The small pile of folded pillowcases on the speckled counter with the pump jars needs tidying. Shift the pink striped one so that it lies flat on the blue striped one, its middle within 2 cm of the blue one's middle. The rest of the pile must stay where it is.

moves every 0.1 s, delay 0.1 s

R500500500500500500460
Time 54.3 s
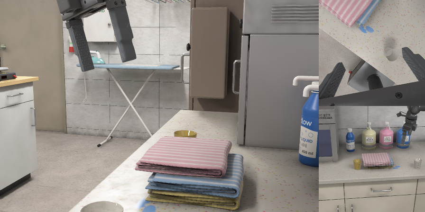C510 R480510391525597499563483424110e427442299

R501502504501502499460
R502506510502504497460
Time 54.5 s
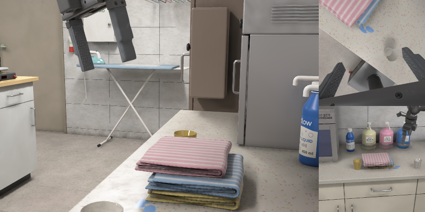C510 R481510392526597500562483424110e427442300

R504511520504508495500
R506516530507513493460
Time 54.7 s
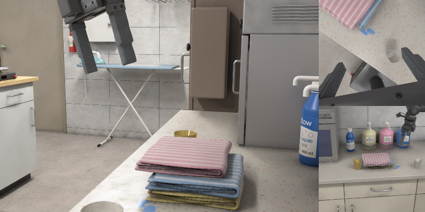C510 R481512395529596500558483420099e427442303

R507519536509515493460
R507520537510516492460
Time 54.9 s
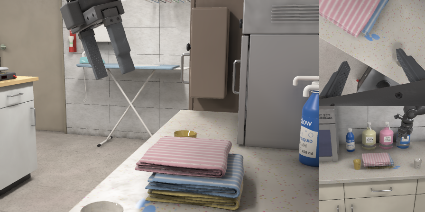C510 R483516402534594503548485414081e428442309

R507521537510516493460
R507521538510515493460e510507531
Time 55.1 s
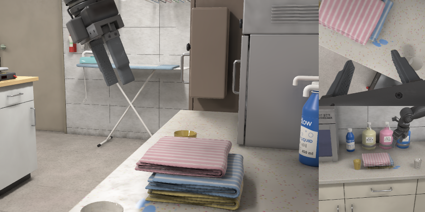C510 R484520410539592505537489408063e429442315

R507521537510515494460e512510530
R507520537511515494460e511510531
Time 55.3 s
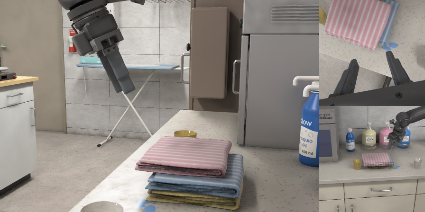C510 R486525417543590507527494404045e432444321

R507520537512515495460e510511531
R507521537512515496464e511513532
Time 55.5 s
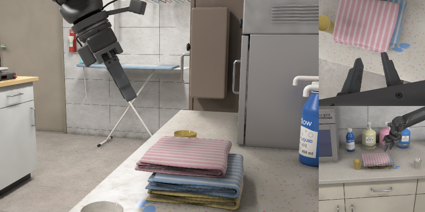C510 R487529425547588509516501401027e434447328

R506520537511514496500e511515532
R506520537511514497500e511517532
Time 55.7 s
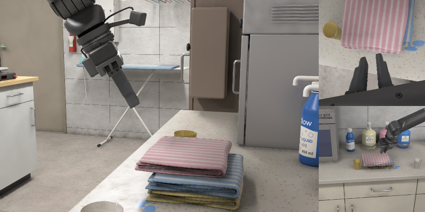C510 R489533432550586511506509401009e437450334

R506520537512514498500e510518532
R506521537512514498500e509519532
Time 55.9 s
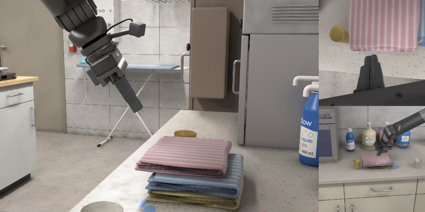C510 R490537440553584512496517401000e439453341

R505520535511514499500e508520531
R505519533510513500500e508521529
